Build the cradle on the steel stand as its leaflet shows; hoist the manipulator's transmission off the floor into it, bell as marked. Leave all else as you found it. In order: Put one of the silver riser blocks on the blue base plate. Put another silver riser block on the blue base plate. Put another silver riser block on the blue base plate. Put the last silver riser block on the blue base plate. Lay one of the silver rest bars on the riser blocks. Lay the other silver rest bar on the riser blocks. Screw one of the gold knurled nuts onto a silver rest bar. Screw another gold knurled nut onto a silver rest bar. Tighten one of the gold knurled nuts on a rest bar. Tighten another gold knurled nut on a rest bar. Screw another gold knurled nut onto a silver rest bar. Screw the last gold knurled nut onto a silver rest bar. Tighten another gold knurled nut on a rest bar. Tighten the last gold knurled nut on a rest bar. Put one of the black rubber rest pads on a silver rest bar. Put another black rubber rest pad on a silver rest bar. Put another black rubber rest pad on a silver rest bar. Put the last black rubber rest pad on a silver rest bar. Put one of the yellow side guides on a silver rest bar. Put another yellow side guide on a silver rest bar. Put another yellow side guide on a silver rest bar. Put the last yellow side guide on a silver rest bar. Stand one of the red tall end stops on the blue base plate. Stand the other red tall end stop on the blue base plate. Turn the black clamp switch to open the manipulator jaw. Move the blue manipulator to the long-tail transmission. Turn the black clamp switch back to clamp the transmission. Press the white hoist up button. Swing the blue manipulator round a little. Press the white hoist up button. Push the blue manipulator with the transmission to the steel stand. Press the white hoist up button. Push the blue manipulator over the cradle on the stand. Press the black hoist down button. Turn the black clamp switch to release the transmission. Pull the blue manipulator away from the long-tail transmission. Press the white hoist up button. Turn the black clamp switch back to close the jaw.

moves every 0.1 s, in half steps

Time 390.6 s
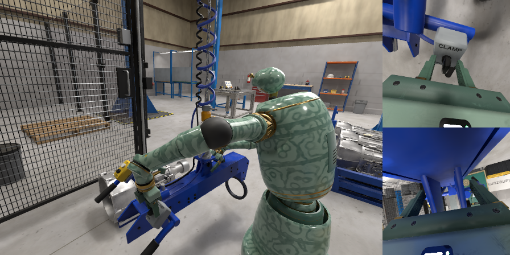C517 R527648507436553444566500425100e633615550 L467631389514598512566500425045e518539364

R500498500500500500460 L502498500500498500460
R500498500500500500460 L500498500500500500464
R500498502502502500460
R502498502500502500490 L502500500502502502500
R504498502500500500490 L502500500508512508500
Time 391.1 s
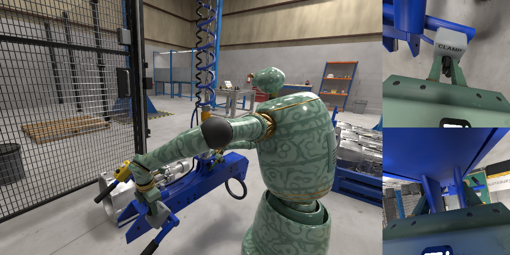C517 R527648506436554445566500425064e633615550 L467631389513598513565502424022e518539364

R504498504500500500490 L502500500514522512500
L502500500518528514500
L502500500518528516500
L502500500518526516500
L502500500518526514500
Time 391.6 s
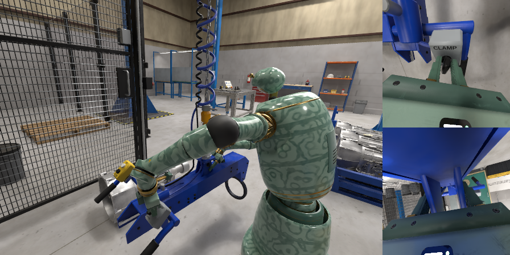C517 R527648506436554445566500425064e633615550 L467631389504596527542522412022e522537362

L502500500518526514500
L502498500520528516500
L502498500520528516500e516518484
L500498500518526514500
L500498500518526514500e514526486
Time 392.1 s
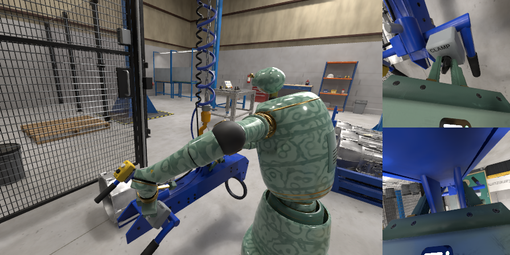C517 R527648506436554445566500425064e633615550 L467631389500591542513541410022e526540358

L502498500518526514500
L502498500516522512500e516534486
L502498498514518510500e524546482
L502498500514518510500e526560482
L502498500514518510500e524566486
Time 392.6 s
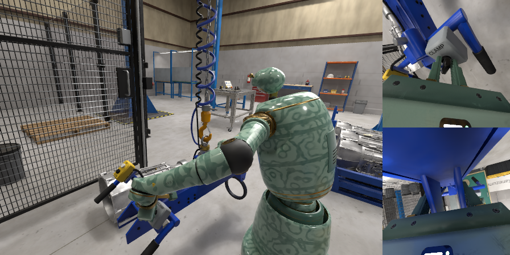C517 R527648506436554445566500425064e633615550 L467631389501585553489553416022e531551354

L500498500516518510500e524576490
Re500498502 L500498500516520512500e524588500
L500498502518522514500e518598510
L500500504516520512523e510580516
hold
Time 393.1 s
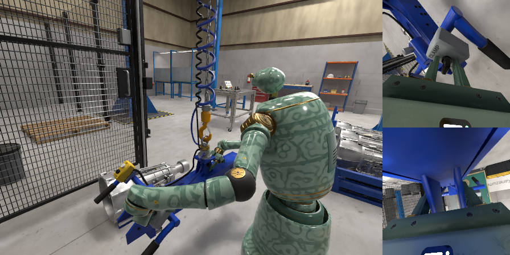C517 R527648506436554444566500425064e633615550 L467632389504578563467561428044e536573355

hold
L500496500502498500500
L500486490502500500500
L500466474
L500452462e502492496
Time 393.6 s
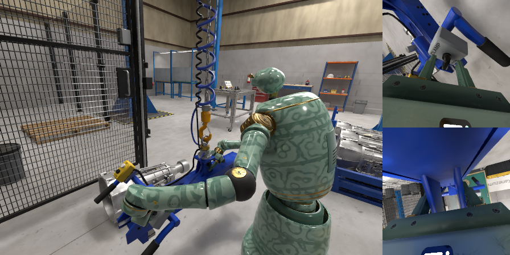C517 R527648506436554444566500425064e633615551 L467627385504577564467561428045e536573355

L498446458e500498500
L498458466e498494500
L500478484e498496500
R502500502
L500498500
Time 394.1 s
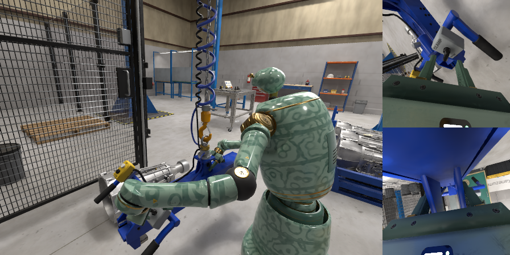C517 R527648506436554444566500425064e633615550 L467620380504577564467561428045e536572355

hold
hold
hold
hold
R506500506
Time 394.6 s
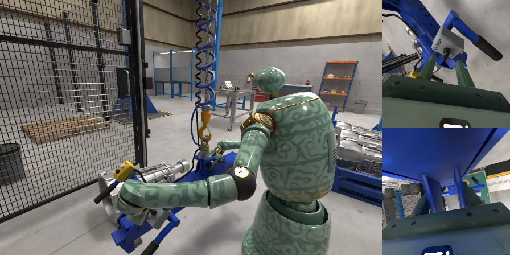C517 R527648506436554444566500425064e633615550 L467620380504577564467561428045e536572355

R508500508
R514498516
R518498522 L502496504500498500500
R524498530502500498500 L500486522496486494500
R530498538 L496476540492474486500
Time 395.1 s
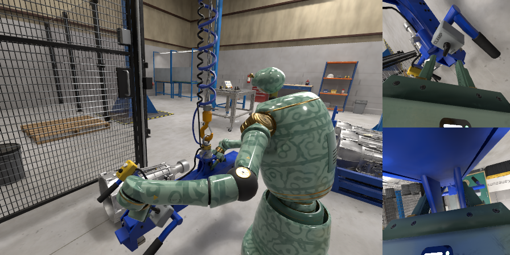C517 R530648510437554445566500425064e636615552 L466618383502578563475561425045e537572354

R536498544502500498500 L496474548490470484500
R540496548502498498500 L498474550490468486500
R542496552502498498500 L500476550490468486500
R546496556502498498500 L500478548490470486500
R548496558502498496500 L502480552490470486500
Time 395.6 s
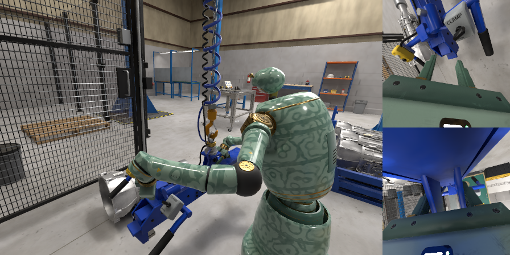C517 R541646522437556445566501425064e646611559 L465612396496584554508554416045e539566352

R551494562504496496500 L504482554492470486500
R555494566 L504482558494474488500e488488504
R557494570504496496500 L506484560494478490500
R559492572504494496500 L507486562494482490500
R561492575504494496500 L507488564494482490500
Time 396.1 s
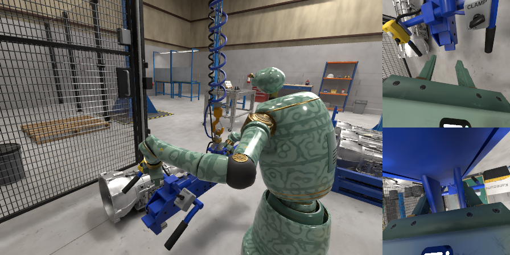C517 R554645537439557446567501426064e658605566 L466609413495588547532546418045e534561353

R561492575504494494500e544470520 L509492562494480492500
R561492573 L511494562494480492500
R559490570504496494500 L511494562494482490500
R557490570506496494500 L513496562494482490500
R555490568 L513498562494480492500
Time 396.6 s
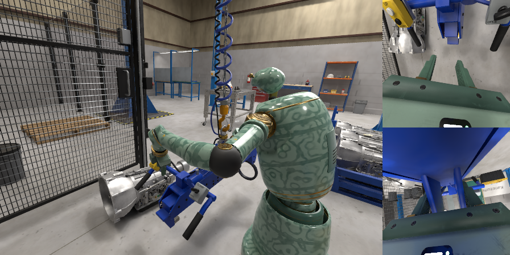C517 R567643553442560445570501428064e669598570 L469608431494591541552538423045e525556358

R553488568 L513496562494480492500
R551486566504500496500 L513496562494482490500
R549486564506500494500 L513496562494482490500
R546484560 L513496562494480492500
R542484554 L515496562494480492500
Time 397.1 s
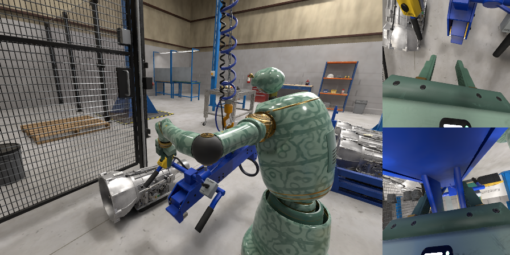C517 R577642565445562444571501430064e675593572 L472608448496594534568528432045e514552367

R536482546 L516498560494482492500
R530482540 L514498560496482492500
R524482534 L514496560496480490500
R518480528 L514496560494480490500e462478556
R512480520 L514496560494482492500e466478558
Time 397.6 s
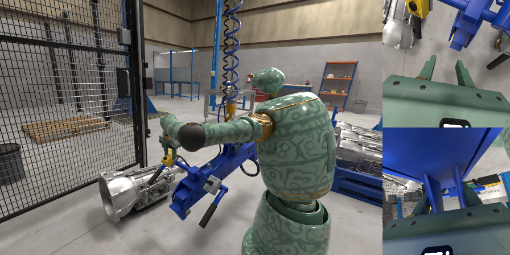C517 R582644570445562444571500430064e677591573 L475608466499596528582517445045e503548382

R508480516500502500500 L514494560496482492500e467480564
R504480510500502502500 L516498560494480490500e471484562
R500480506 L516498560494480492500
R496480500498502502500 L516498560496482492500
R494480494498500502500 L514496558496482492500
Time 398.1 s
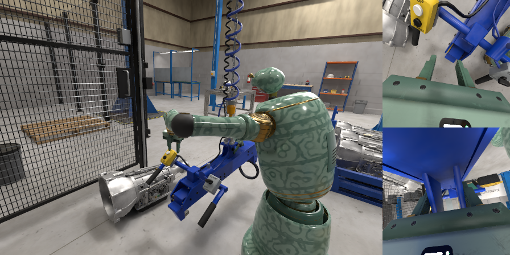C517 R581646568445562444571500430064e676592572 L478608484503597523592506461045e495544400

R490480490498500502500 L514496558494480490500
R488482486498500502500 L516496558494480490500
R490468486498498504500 L516496560496482492500
R488470482 L514496560496482492500
R486472480498496504500 L516496558496482492500e499486572
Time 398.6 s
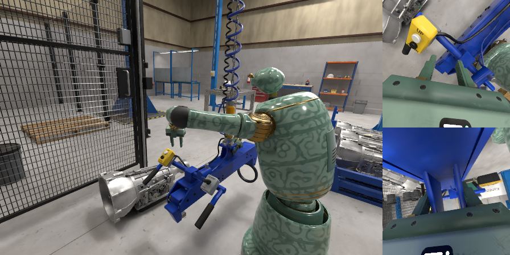C517 R577646563444560443571500430064e675594571 L482608502509598518598495478045e492541419

R482476476496496504500 L516496558496480492500
R480478474496496504500 L514494558496480492500
R482478474496494504500 L514496560494482490500
R484478474496494504500 L514496558494482490500
R488480478496494504500 L516496558496480492500
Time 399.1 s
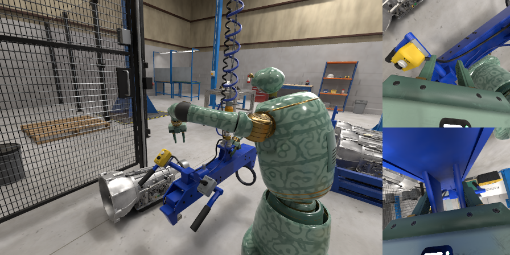C517 R572647557444559442571500430064e672597570 L485608519515598514599485498045e494540440

R492480482 L516494560496480492500
R494480484496492504500 L514496556496482492500
R496480488 L510496532498490496500
R498482490 L506496508
hold
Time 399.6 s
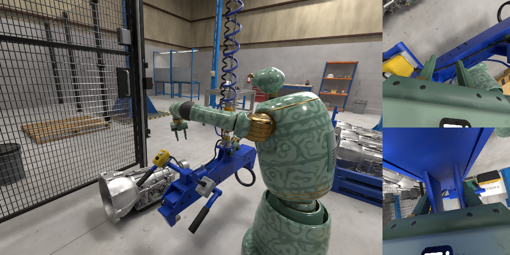C517 R570647555444559442572499430064e670598570 L487608529518598512598481508045e498542453

hold
hold
hold
L502494496
L502492494
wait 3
L502494496
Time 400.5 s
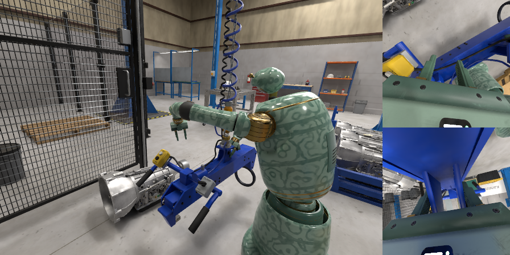C517 R570647555444558442572499430064e670598570 L487607529518598513598481508045e498541453

B501500500
B503500501
B505500502
B507499502
B508499503
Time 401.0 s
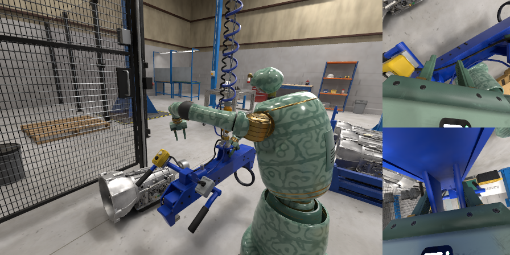C517 R569647556444558441572500431064e669598571 L485607529518598513598481509045e497541454

B509499504
B511499504
B512499504
B513498505
R498484494 B515498505
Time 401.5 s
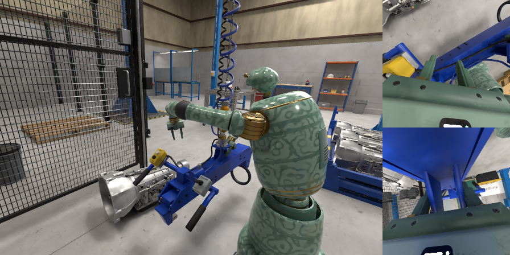C517 R563647559444558440573501432064e663598576 L480607531518598513598481510045e492541456

B515498505
B516498506
B517498506
B517498506
B517499506
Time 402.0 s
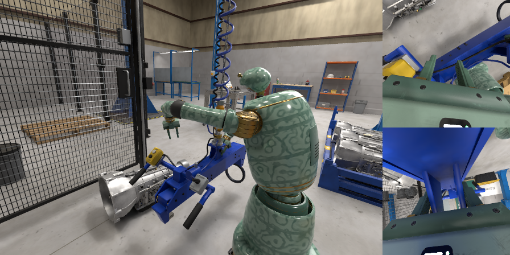C517 R555647564446558439576502435064e654599584 L472607535517598513597481512045e486541460

B517499506
B516498506
B516498506
B516498505
B515498505
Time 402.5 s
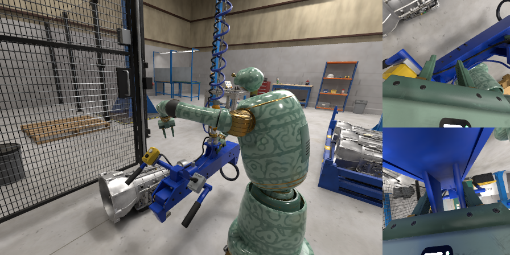C517 R546647569448558437579503438064e644599591 L464607538517598514597481515045e480541463

B514498505
B513499505
L500498498 B512499504
B511499504
B509499503
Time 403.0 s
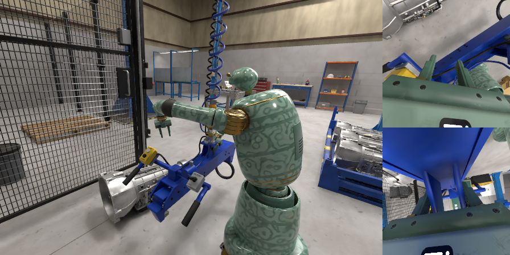C517 R539646572450557435581504441064e637599596 L458607540517598514597481516045e475542466

B507499503
B506499502
B505499501
hold
hold
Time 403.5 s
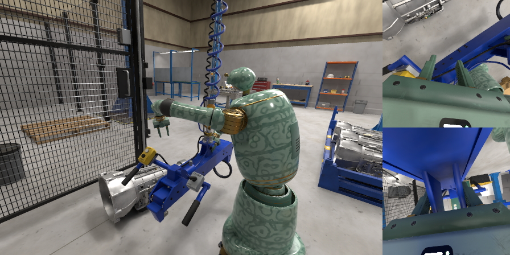C517 R537646574451557434582503443064e633599599 L455607542517598514597481517045e473542467

B501500501
B502500501
B502500501
B503500501
B504500501
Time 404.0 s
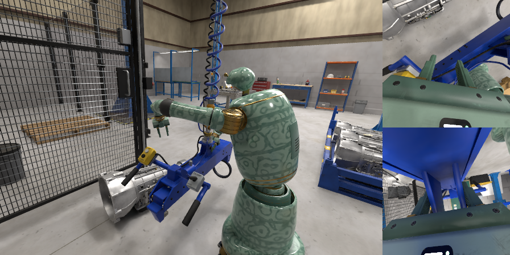C517 R536646574452557434582503443064e632599599 L454607542517598514597481517045e472542467

B505499502
B506499502
B507499502
B507499503
B508499503
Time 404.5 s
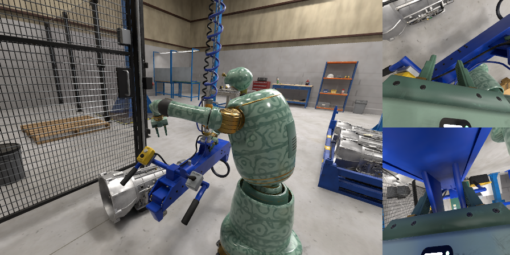C517 R533646576452557433583503444064e629599602 L451607543517598514597481518045e469541469

B508500503
B509499503
B509499504
B510499504
B510499503
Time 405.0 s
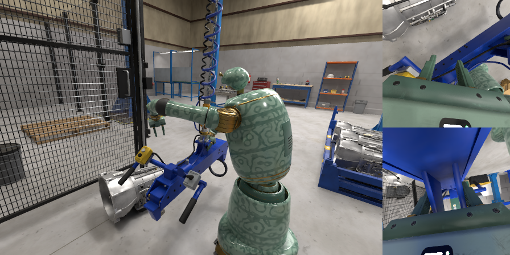C517 R528646578453557433583503445065e624599606 L447607544516598515596481519045e466542470

B510499503
B511499504
R492490504 B511499504
B510499504
B510499504
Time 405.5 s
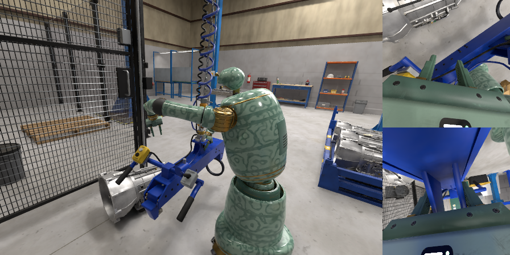C517 R522646581454557432584503446065e617598610 L441607546516598515596481521045e462542472

B510498503
B510499503
B510499504
B509499504
B508499503
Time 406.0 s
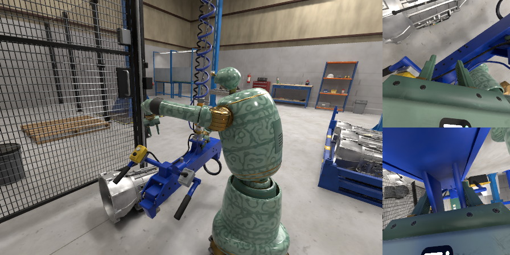C517 R517646584455557432585503447065e612598614 L436607547516598515596481522045e458541474

B508499502
B508499503
B507499503
B506499502
B505500502
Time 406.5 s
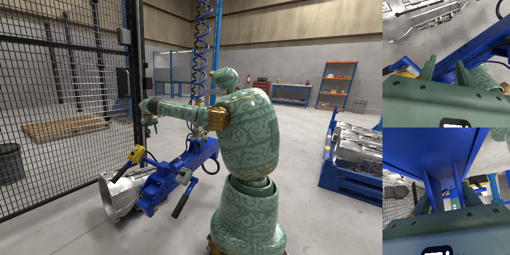C517 R512646586456557431585503447065e607598617 L433607549516598515595481523045e455541475

B505500502
B504499501
B503500501
hold
hold
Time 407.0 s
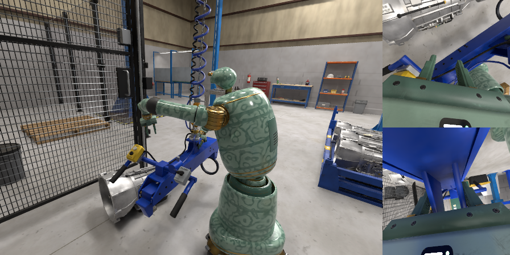C517 R510646587456558431585502447065e605598618 L431607549516598515595481523045e453541476

hold
hold
hold
hold
hold
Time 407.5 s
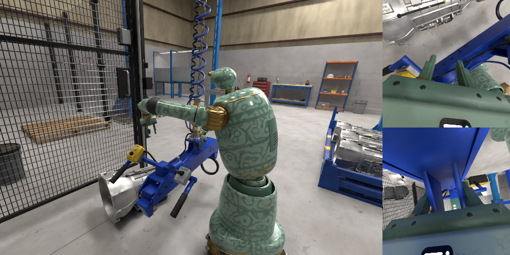C517 R511646587456558431585502447065e605598618 L431607549516598515595481523045e453541476

R502486502500500500500
hold
hold
hold
hold
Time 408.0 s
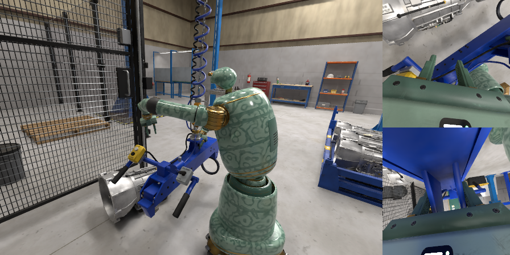C517 R512646587457558431586503449064e606598618 L431607549516598515595481523045e453541476

hold
R490488498
hold
hold
hold
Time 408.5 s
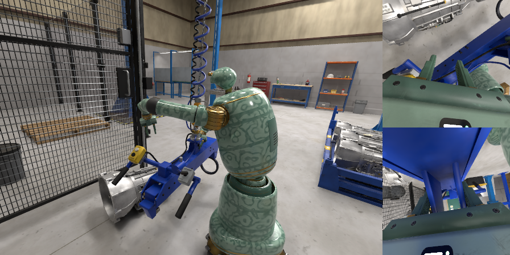C517 R512646587458558430587503451064e605598618 L431607549516598515595481523045e453541476

R502486502500500500500
hold
hold
hold
hold
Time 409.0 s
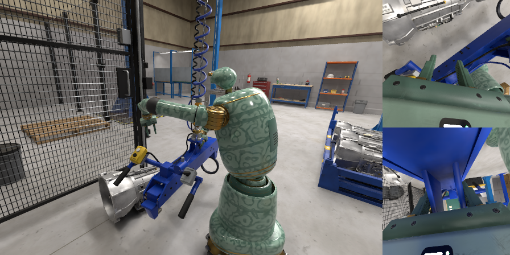C517 R514646587460558430588504453064e606597618 L431607549516598515595481523045e453541476

hold
B501500501
B503501500
B505502500
B506502500
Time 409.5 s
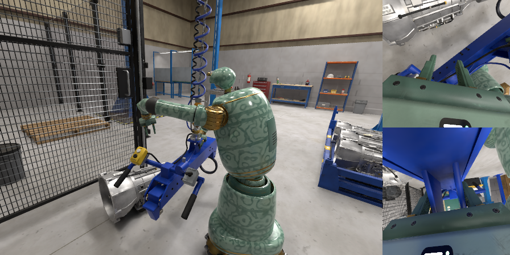C517 R512646587462558428589504455064e604598619 L429607549516598515595481523045e452541476

B507502500
B508502500
B510502500
B511503500
B512504500
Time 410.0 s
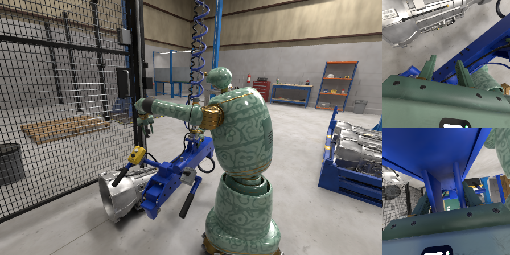C517 R507646589462559428590505456064e599598621 L424607551516598515595481523045e447541478

B513504500
B514504501
B515504501
B515504500
B516505500
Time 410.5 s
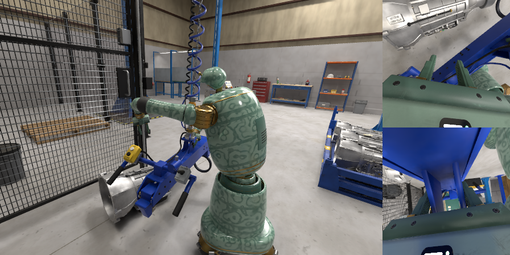C517 R499646591461559429590506456064e592597623 L416607554516598515595481523045e439541480

B517505500
R488492504 B517505500
B517505500
B518505500
B518505501
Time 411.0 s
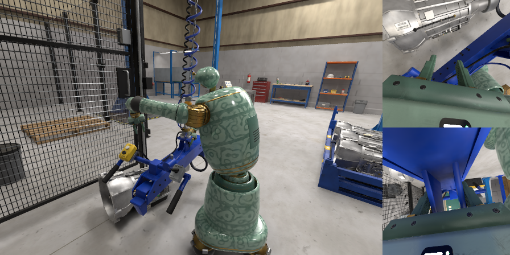C517 R490645595461559429590506456064e582597626 L407607557516598515595481523045e430541484

B517505501
B517505500
B517505500
B516505500
B516505500
